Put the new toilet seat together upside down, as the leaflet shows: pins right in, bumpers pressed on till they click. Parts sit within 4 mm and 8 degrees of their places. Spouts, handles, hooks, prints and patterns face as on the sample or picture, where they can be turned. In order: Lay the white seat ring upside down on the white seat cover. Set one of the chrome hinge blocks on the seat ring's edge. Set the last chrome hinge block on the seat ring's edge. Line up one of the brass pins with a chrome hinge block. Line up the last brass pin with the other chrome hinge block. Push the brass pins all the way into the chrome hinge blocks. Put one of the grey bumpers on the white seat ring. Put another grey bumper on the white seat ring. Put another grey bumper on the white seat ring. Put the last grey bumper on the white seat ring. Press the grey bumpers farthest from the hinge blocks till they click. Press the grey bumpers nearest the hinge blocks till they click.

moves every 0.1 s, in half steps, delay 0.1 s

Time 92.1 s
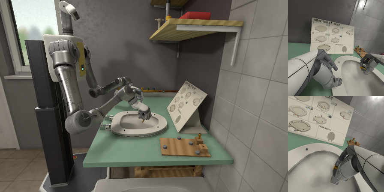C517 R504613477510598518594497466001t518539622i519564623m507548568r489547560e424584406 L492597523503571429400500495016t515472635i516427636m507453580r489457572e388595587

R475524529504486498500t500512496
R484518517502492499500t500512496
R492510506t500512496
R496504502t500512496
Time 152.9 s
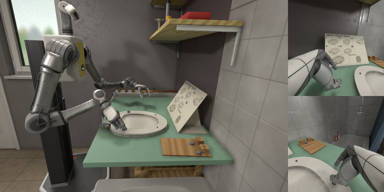C517 R475607442554582518530501405018t515527634i516575636m507547580r490544572e364591420 L508595548526571435404527491021t514474634i516423635m507453580r489457571e392583616

R592482447500492500500e584500458
R597486445500492500500e584494458
R597490445500492500500e582490457
R597492445499492498500e582486457
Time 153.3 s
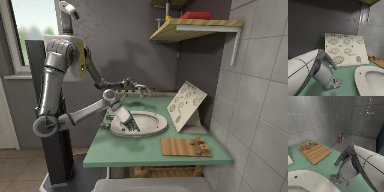C517 R495604431553582521536501407017t515527634i517574636m507547580r490544572e381591411 L508595548526571435404527491021t514474634i516423635m507453580r489457571e392583616

R598496446499492498500e579482461
R599498448497492499500e577480466
R599498448499490498500e577476471
R599502448499490498500e575476475
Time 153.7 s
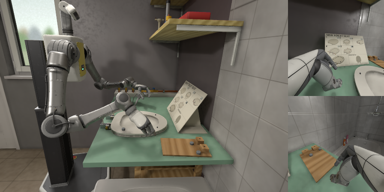C517 R516604420551582524542501409017t515527634i517574636m507547580r490544572e397587402 L508595548526571435404527491021t514474634i516423635m507453580r489457571e392583616

R599504448500492500500e577474478
R598506451500492500500e578472484
R598506451499492498500e578470489
R598508454499492498500e578470493
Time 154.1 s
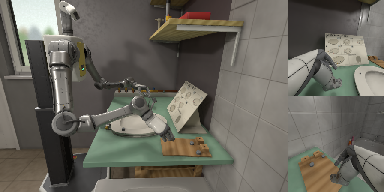C517 R538605409549582528548501412017t515527634i517574636m507547580r490544572e413581397 L508595548526571435404527491021t514474634i516423635m507453580r489457571e392583616

R595512457499492498500e578470502
R587516464499494498500e574474509
R576516469499494498500e568476514
R560518480e555484519
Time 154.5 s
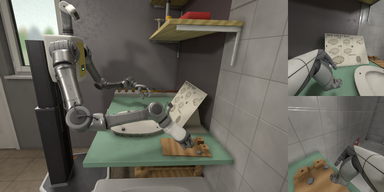C517 R557608401548582531553501415017t515527634i517574636m507547580r490544572e429575396 L508595548526571435404527491021t514474634i516423635m507453580r489457571e392583616

R542516489e542488521
R523514497499500498500
R509508500
R501504502
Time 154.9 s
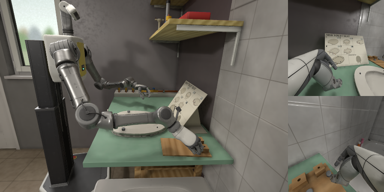C517 R566611398548582532554501416017t515527634i517574636m507547580r490544572e438572399 L508595548526571435404527491021t514474634i516423635m507453580r489457571e392583616

hold
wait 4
R496496502
hold
hold
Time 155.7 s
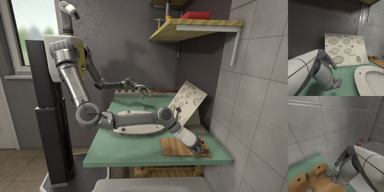C517 R566612398548582532554501416017t515527634i517574636m507547580r490544572e438572400 L508595548526571435404527491021t514474634i516423635m507453580r489457571e392583616

hold
R503506505
R507514510
R514520513
R516524514
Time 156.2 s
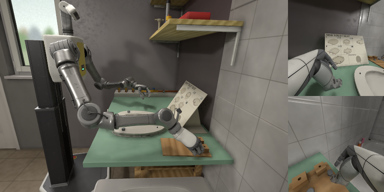C517 R567614399548582532554501416017t515527634i517574636m507547580r490544572e439573401 L508595548526571435404527491021t514474634i516423635m507453580r489457571e392583616

R515522515
R510516511500500500500t500501500i500497500
R505510506t501505500i500494500
R502506504t501508500i500491500
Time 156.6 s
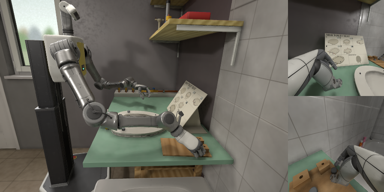C517 R570619401548582532554501416016t515528634i517573636m507547580r490544572e443573406 L508595548526571435404527491021t514474634i516423635m507453580r489457571e392583616

Rt501510500
Rt501504500i501494500
R498500501t500501499i501496499
Rt500505498i501491497m500500498r500500498
